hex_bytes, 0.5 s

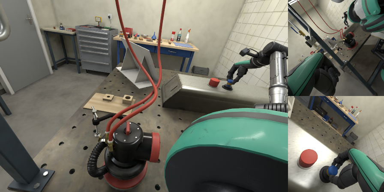R 520 248 622, -2 100 6, 7 -6 100, 23, tips 15 26 124, 24 64 126, 6 62 125, -10 43 56, -22 42 51. L -418 226 -150, 23 91 35, -51 42 -75, 0, tips 21 -44 80, 17 -47 124, 6 -44 74, -10 -40 66, -22 -38 60. Base. Head -50 28. Camera 444, 6 55 83, 99 -11 0

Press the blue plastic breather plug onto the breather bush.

8047FA85B800800800ECD800800800800800800800800800800800800800800800800800800800800800FFF800800800800800800800800800800800800800800800800800800800800
